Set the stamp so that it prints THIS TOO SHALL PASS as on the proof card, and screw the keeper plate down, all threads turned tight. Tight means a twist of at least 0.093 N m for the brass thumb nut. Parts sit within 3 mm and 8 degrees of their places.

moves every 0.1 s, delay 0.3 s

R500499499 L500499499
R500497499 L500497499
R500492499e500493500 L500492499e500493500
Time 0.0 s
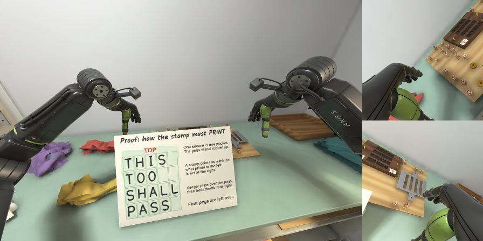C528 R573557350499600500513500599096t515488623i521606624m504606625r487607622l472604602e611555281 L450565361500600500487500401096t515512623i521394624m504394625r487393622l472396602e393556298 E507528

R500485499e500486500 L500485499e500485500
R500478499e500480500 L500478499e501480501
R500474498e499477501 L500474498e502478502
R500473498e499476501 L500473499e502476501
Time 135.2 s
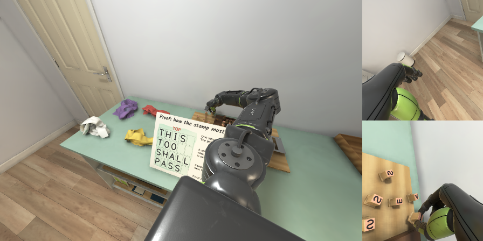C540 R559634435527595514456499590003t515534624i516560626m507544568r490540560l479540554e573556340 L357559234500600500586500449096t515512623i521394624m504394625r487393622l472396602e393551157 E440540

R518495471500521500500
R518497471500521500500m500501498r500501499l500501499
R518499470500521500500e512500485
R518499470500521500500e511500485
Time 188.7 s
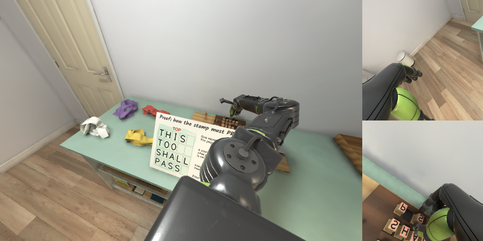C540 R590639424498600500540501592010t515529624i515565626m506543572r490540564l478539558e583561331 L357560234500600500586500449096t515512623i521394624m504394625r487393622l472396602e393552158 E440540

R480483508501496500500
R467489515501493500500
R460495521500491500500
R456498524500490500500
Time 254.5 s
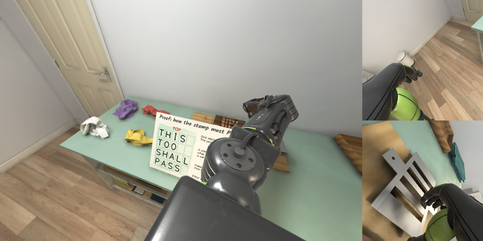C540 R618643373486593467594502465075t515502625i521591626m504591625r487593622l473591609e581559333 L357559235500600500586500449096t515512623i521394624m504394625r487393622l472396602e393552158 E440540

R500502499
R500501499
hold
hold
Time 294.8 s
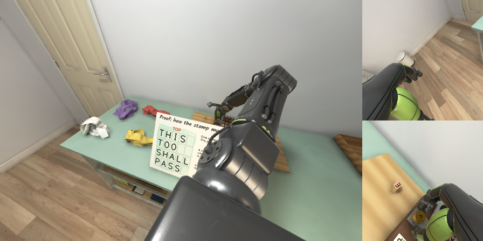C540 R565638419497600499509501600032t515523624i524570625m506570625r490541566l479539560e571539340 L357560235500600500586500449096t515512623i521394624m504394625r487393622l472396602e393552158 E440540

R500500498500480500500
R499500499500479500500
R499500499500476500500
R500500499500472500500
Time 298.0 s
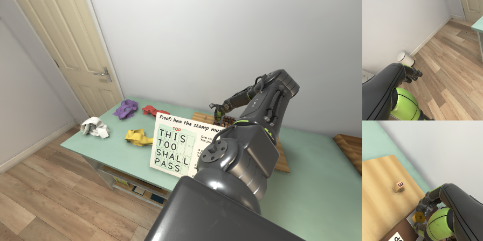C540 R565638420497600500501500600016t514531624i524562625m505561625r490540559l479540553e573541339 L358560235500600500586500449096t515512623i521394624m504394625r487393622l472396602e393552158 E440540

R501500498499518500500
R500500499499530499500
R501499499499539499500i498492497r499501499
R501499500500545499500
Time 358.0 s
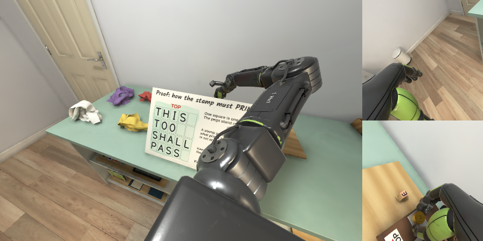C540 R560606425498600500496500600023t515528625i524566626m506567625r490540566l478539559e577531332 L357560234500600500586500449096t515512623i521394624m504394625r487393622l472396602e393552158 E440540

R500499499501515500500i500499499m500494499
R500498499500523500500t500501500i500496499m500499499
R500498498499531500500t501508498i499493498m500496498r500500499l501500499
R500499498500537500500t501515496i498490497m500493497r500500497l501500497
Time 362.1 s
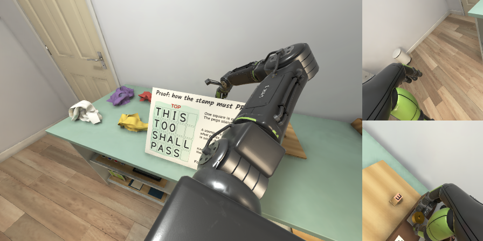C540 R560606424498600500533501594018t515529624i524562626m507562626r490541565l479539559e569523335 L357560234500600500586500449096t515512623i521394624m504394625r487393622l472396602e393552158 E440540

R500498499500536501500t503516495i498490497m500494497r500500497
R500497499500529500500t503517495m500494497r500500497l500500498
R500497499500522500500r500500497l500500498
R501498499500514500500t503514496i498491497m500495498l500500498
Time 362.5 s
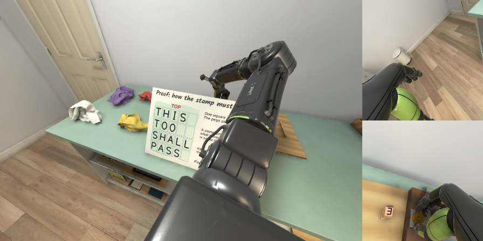C540 R560607424497600500580502560016t514530624i524562626m506561625r490541561l479540555e562526342 L357560234500600500586500449096t515512623i521394624m504394625r487393622l472396602e393552158 E440540

Rt503512496i498492497m500496498r500501497l500501498
Rt503512497m500497499l500501498
Ri499493498
Rt502512497
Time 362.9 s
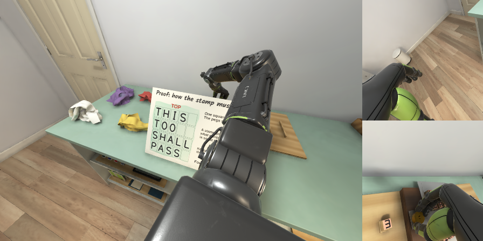C540 R560607424497600500591502541016t514530624i524562626m506561625r490540559l479540553e559530345 L357560234500600500586500449096t515512623i521394624m504394625r487393622l472396602e393552158 E440540

R500497499501499500500t501506498i499497499m500498499
R500497499501498499500t500499500i499500500m500500499l500500501
R500497499500491499500t500498500i500502500m500502500
R499496499500483500500t500496500i500504500m500505500
R499495499500474500500t500494500i500509500m500508501r500500502l500500502
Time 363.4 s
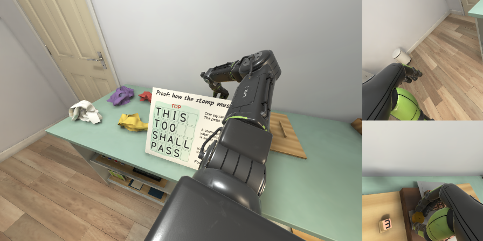C540 R560606424498600501591502542017t514529624i524562626m506561625r490541557l478541551e559529345 L357560234500600500586500449096t515512623i521394624m504394625r487393622l472396602e393552158 E440540

R500496499500465500500t500496500i500507500r500499504
R500498499500461500500i500504500r500499503l501498503
R500499499500459501500t501500500r500499506l501498503
R500500499500461501500l500500503
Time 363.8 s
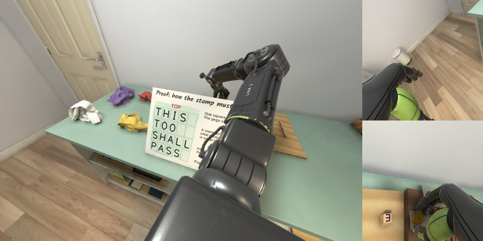C540 R560605425498600501578501563026t514525624i524567626m506566625r490541557l478541553e562525341 L357560234500600500586500449096t515512623i521394624m504394625r487393622l472396602e393552158 E440540

R500501499501467500500l500500503
R500501499501473500500r500500502
R499501499500479500500l501499502
R499500499500486499500
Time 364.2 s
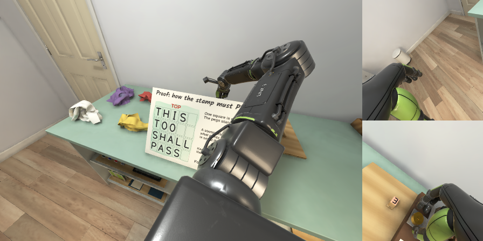C540 R560605425497600500523500597032t515523624i524571626m506570625r490540564l478540557e573525333 L357560235500600500586500449096t515512623i521394624m504394625r487393622l472396602e393552158 E440540

Rl500500501
R500499499500499500500
hold
hold
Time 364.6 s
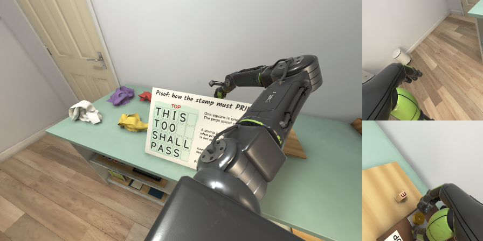C540 R560606425498600501496499600032t515523624i524571626m506570625r490540566l479539559e577530331 L357560235500600500586500449096t515512623i521394624m504394625r487393622l472396602e393552158 E440540

Rt500505500i500493500m500495500
R500499499500502500500
R500499499500503500500t500505500i500493500m500495500
R500499499500505500500t500504500i500493499m500495500
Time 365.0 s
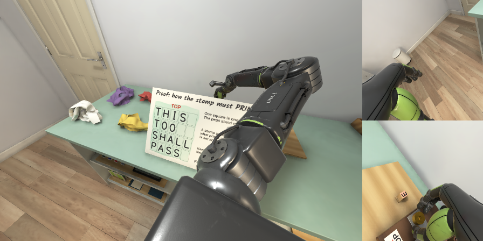C540 R560606425498600501496499600032t515523624i524571626m506570625r490540566l479539560e578531331 L357560234500600500586500449096t515512623i521394624m504394625r487393622l472396602e393552158 E440540

R499499499500509500500t500504500i500493500m500495500
R499498499500513500500t500499500i500498500m500495500
R500498498500519500500t500503499i499497499m500499499
R500499498500528500500t502510497i498495497m500496497r500501498l500500498
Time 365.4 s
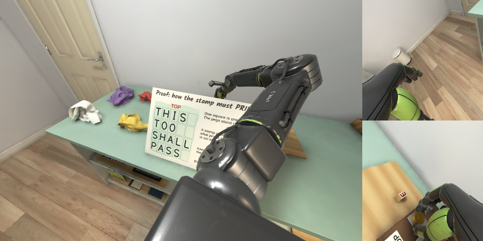C540 R560607425497600501502499600019t515529625i524562626m506563626r490540566l479539560e577530332 L357560234500600500586500449096t515512623i521394624m504394625r487393622l472396602e393552158 E440540

R500499499500536500500t502517495i498491496m500493496r500500497l501500497
R500498499500540500500t502517495i498490497m500492497
R500497499500541500500r500500497l501501497
R500497500500537500500i498490497r500500497
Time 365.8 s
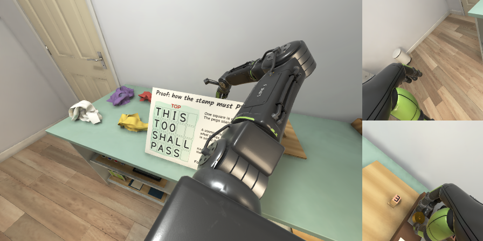C540 R560607424498600500543501590017t515530624i524562625m506562625r490540564l479539558e567522336 L357560234500600500586500449096t515512623i521394624m504394625r487393622l472396602e393552158 E440540

R500498499500531500500l500500498
R501498499500524500500r499500497l500500498
R501498499500516500500t502512497i499493498m500495498l500500498
R501498498500508500500r500501497l500501498
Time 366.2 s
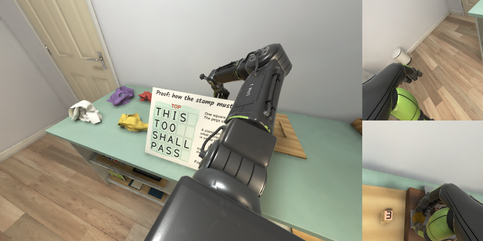C540 R560607425498600500581501558016t515530624i524561626m506561625r491540561l479540555e562526342 L357560234500600500586500449096t515512623i521394624m504394625r487393622l472396602e393552158 E440540

Rt502511497r500501498l500501498
R500498499
Rr500501499l500501499
hold
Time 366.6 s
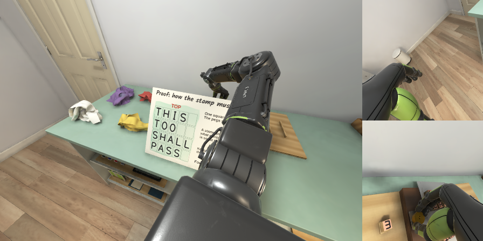C540 R560607424498600500592502540016t515530624i524561626m506561625r490540558l479540553e560531345 L357560234500600500586500449096t515512623i521394624m504394625r487393622l472396602e393552158 E440540

R500498499501499500500t501507498i499496499m500497499
R500497499501498500500t500501500i500499500m500499500
R500497499500493500500t500498500i500502500m500502500r500499500l500499500
R500496499500485500500t500496500i500504500m500504500
R500495499500477500500t500493500i500510500m500508500r500499502l500499501
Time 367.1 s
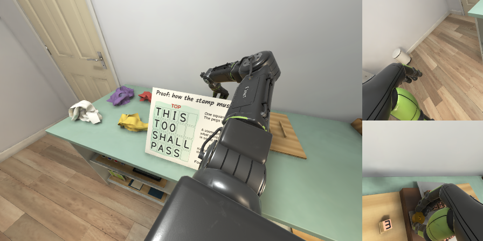C540 R560607425498600501591501541017t515529624i524561626m506562625r490541557l478542551e559530345 L357560234500600500586500449096t515512623i521394624m504394625r487393622l472396602e393552158 E440540

R499496498500468500500i500508500m500508500r500499504l501498503
R499498498500462501500t500498500m500505500l501499505
R500499499500460501500r499501505
R500499499501460500500i499500500l500500502
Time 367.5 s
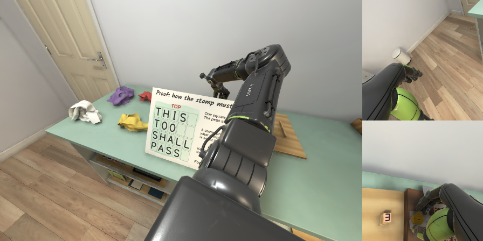C540 R560606425498600500572501570032t515523624i525570626m506569625r491540559l478540553e563524340 L357560234500600500586500449096t515512623i521394624m504394625r487393622l472396602e393552158 E440540

R500500499501464500500r500501503l500500502
R500501499500470500500r500500502
R500501500500477500500r500500502l500500502
R500501499501485500500l500500502
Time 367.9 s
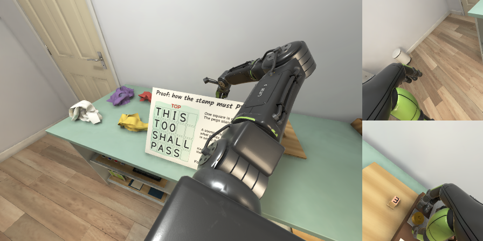C540 R560606425497600501527500596033t515523624i524571626m506571625r490541563l479539557e570523335 L357560235500600500586500449096t515512623i521394624m504394625r487393622l472396602e393552158 E440540

R500500499500492499500r500500501
R499498499
R499498499
hold
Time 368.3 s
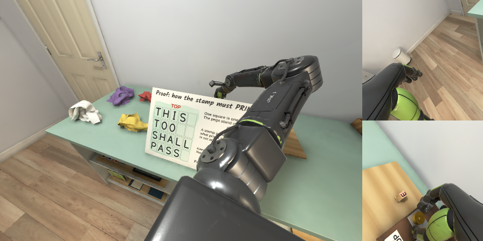C540 R560607425497600501497499600033t515523624i524571626m506571625r490541565l478539559e577530331 L357560235500600500586500449096t515512623i521394624m504394625r487393622l472396602e393552158 E440540

Rt500505500i500493500m500495500
R500499499500502500500
R500499499500503500500t500505500i500493500m500495500
R500498499500506500500t500504500i500493500m500495500
R499498499500509500500t500504500i500493500m500495500
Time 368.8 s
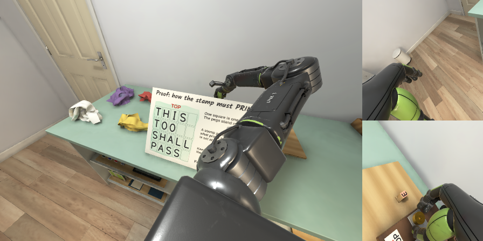C540 R560606425498600500496500600031t515524624i524569626m506570625r490541566l478539559e578531331 L357560234500600500586500449096t515512623i521394624m504394625r487393622l472396602e393552158 E440540

R499498499500514500500t500499500i500498499m500494500
R500499499500521500500t500502500i500495499m500499500
R500499499500533500500t501508498i499493498m500496498l501500499
R500498498500542500500t501516496i498490498m499494497r500500497l501500497
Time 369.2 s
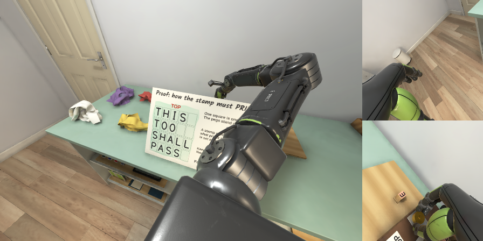C540 R560606425498600500505500600019t515528625i524562627m507563626r490541566l478539559e575528332 L357560234500600500586500449096t515512623i521394624m504394625r487393622l472396602e393552158 E440540

R500498499500543500500t502519494i498489496m499491496
R500498499500540500500t502517495m499491496r500500497
R501498499500533500500r500500497l501500498
R501498499500524500500l501501498
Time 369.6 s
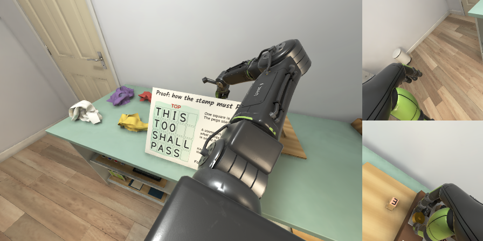C540 R560607425498600500550501587017t515530624i524561626m507563626r490541565l479539558e566523337 L357560234500600500586500449096t515512623i521394624m504394625r487393622l472396602e393552158 E440540

R500498498500513500500r500500497l500501498
Rr500500497l500500498
hold
Rr500501497l500501498
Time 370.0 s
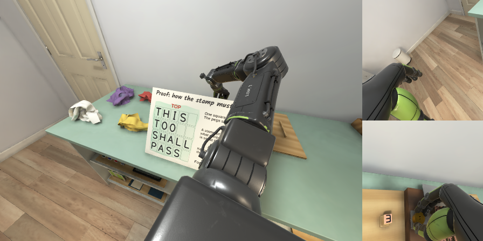C540 R560607425498600500585502552016t514530624i525559626m506562625r490540561l479540555e561528343 L357560234500600500586500449096t515512623i521394624m504394625r487393622l472396602e393552158 E440540

Rt502514496i498492497m500493497r500501498l500500499
R500498499500499500500t501505499i499497499m500497499r499500500
R500497499500497500500t500499500i500501500m500501500r500499502l500499501
R500496498500490500500t500497500i500503500m500503500
R500496498501482500500t500495500i500505500m500505500
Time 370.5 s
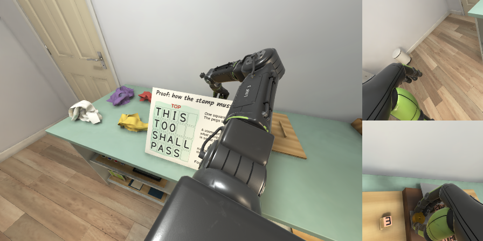C540 R560607425498600500587502549016t515530624i525559626m506562625r490541557l479541552e561529344 L357560234500600500586500449096t515512623i521394624m504394625r487393622l472396602e393552158 E440540

R500495499501473500500t500492499i500511499m500508499r500500502l500500503
R500496499500466500500t500496500i499509500m500506500r500499503
R500498499500462500500i499505500m500503500r500500502l500500503
R500500498500461501500t500501500i499500500r500500502l500500503
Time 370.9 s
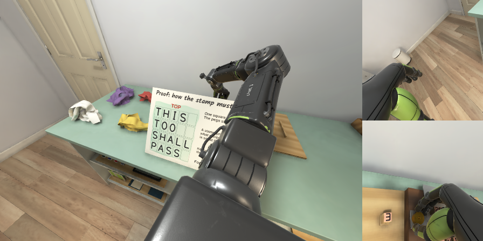C540 R560606424498600501575501566025t514525625i525564626m506566626r490540559l478540553e564524340 L357560234500600500586500449096t515512623i521394624m504394625r487393622l472396602e393552158 E440540

R500500499501465500500r500500502l501500502
R500501499501471500500r500500502l501500502
R500501499500478500500r500500502
R500501499500484500500r500500502l500500501
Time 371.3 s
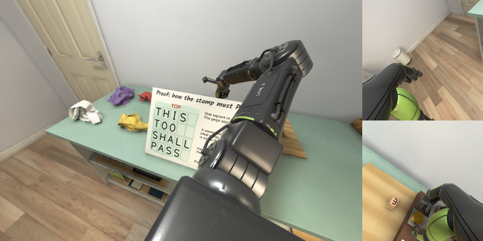C540 R560606424497600500534501594033t515522624i524571626m506571625r490540562l478539557e570523335 L357560235500600500586500449096t515512623i521394624m504394625r487393622l472396602e393552158 E440540

R500500499500490500500
Rr500501502
hold
hold
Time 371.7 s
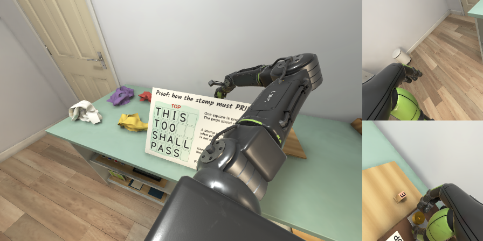C540 R560606425497600501500499600033t515523624i524570626m506571625r490540565l479539559e577530331 L357560235500600500586500449096t515512623i521394624m504394625r487393622l472396602e393552158 E440540

R499498499500501499500t500505500i500494500m500495500
R499498500500502499500
R499498500500504500500i500494500m500495500
R500498499500506500500t500504500i500494500m500495500
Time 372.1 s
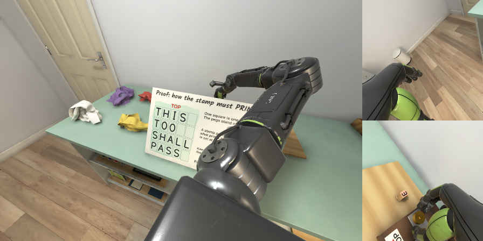C540 R560607424497600500496500600033t515523624i524570626m506571625r490540566l478539559e578531331 L357560234500600500586500449096t515512623i521394624m504394625r487393622l472396602e393552158 E440540

R500498499500510500500t500504500i500494500m500495500
R500498499500516500500t500499500i500494500m500495500
R500499499500523500500t501501499i499497499m500499499
R500499499500534500500t502509498i499495498m500496498r500500498
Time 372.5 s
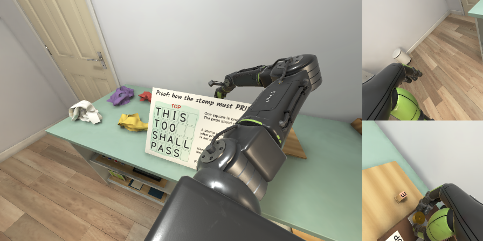C540 R560606425498600500504500600020t515528624i524563626m506564625r490541566l478539559e575528332 L357560234500600500586500449096t515512623i521394624m504394625r487393622l472396602e393552158 E440540

R499499499500542500500t502516496i498493497m500494497r500500497l500500497
R500498499500543500500t502518495i498491497m500492497l501500497
R500498499500539500500i498491497r500500497
R501498499500531500500i498490497m499491496r500500497l501501498
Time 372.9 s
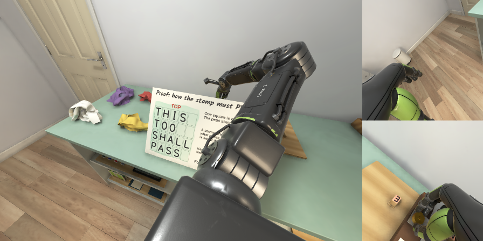C540 R560606425497600500545501590018t515529624i524561626m506563625r490541565l478539559e566523337 L357560234500600500586500449096t515512623i521394624m504394625r487393622l472396602e393552158 E440540

R501498499500522500500l500500498
R501498498500512500500r500500497l500500498
Rm500492497l500500498
Ri499491497r500500497l500501498
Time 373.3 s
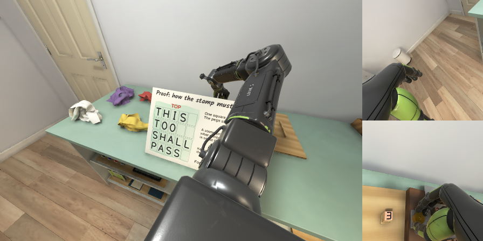C540 R560606425498600500582502558016t515530624i524560626m506562625r490541562l479540556e562527342 L357560234500600500586500449096t515512623i521394624m504394625r487393622l472396602e393552158 E440540

R500498498500500500500
Rr499501498l500501498
Rt501512497i498494498m500494498r500501499
R500498499500498500500t500503499i499498499m500498499r500500501l500500501
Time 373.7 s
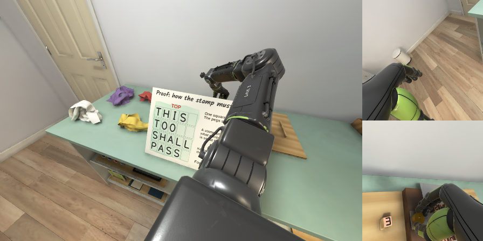C540 R560606425497600500587502549016t515530624i524560626m506562625r491540559l479540553e561529344 L357560234500600500586500449096t515512623i521394624m504394625r487393622l472396602e393552158 E440540

R500497499500495499500t500499500i500501500m500501500
R500497498500488499500t500497500i500503500m500503500
R500496498501480500500t500495500i500506500m500506500
R500495499501472501500t500493500i500510499m500508500r500500502l501498502
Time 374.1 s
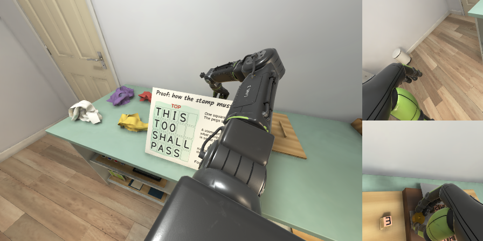C540 R560606425498600500586502550018t515529624i524561626m506562625r490541558l478541552e561529344 L357560234500600500586500449096t515512623i521394624m504394625r487393622l472396602e393552158 E440540

R500497499500466501500t500496500i500507500m500505500r500498503l500499504
R500499499500462500500t500499500r500498503
R500500499500461500500i499500500r500500502l500500503
R501500499500466500500r500500502
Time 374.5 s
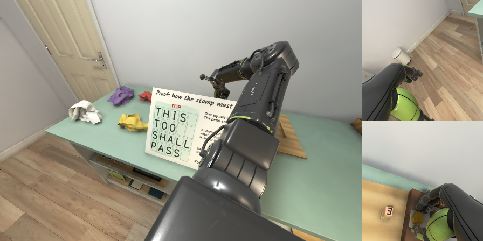C540 R560605425498600500564501577031t515523624i524569625m506570625r490540560l479540554e564524340 L357560234500600500586500449096t515512623i521394624m504394625r487393622l472396602e393552158 E440540

R500501499501472500500r500500502l500500502
R499501499501479500500r500500502l500500502
R500500499500485500500
R500499499500492500500r500501501
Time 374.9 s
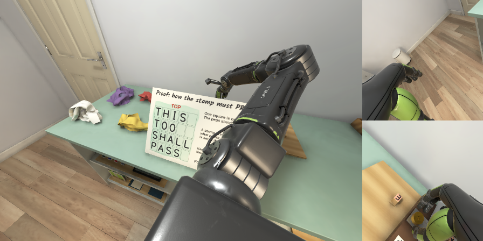C540 R560606425497600500511500599032t515523624i523571625m506570625r491539564l478539558e574527333 L357560235500600500586500449096t515512623i521394624m504394625r487393622l472396602e393552158 E440540

Rr500501501
hold
hold
R500499499t500505500i500495500m500495500
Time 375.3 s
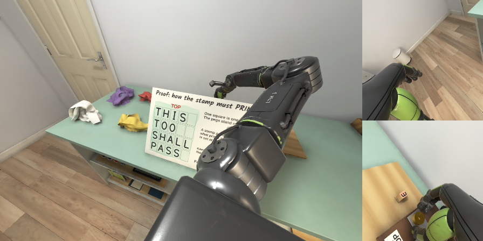C540 R560606425497600501497499600032t515523624i523571625m506570625r491540565l478539560e577531331 L357560234500600500586500449096t515512623i521394624m504394625r487393622l472396602e393552158 E440540

R500499499500502499500
R500499499500504499500i500495500m500495500
R499498499500507500500t500504500i500495500m500494500
R499498499500511500500t500504500i500495500m500495500
R500498499500517500500i500495500m500494500
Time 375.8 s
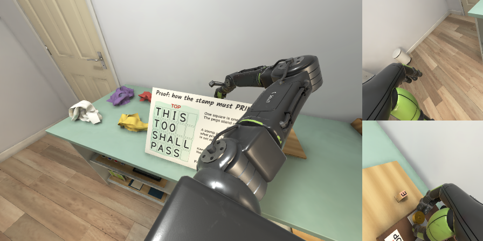C540 R560607425498600501499499600024t515527624i523566625m506566626r491540566l478539560e577530331 L357560234500600500586500449096t515512623i521394624m504394625r487393622l472396602e393552158 E440540

R500499499500526500500t500503499i500498499m500498498
R500499499499537500500t501510497i499496498m500495497r499500498l501500498
R500498499500543500500t502516495i499493497m499493496r500500497
R500498500501542500500t502516495m499492497r500500497l501500497
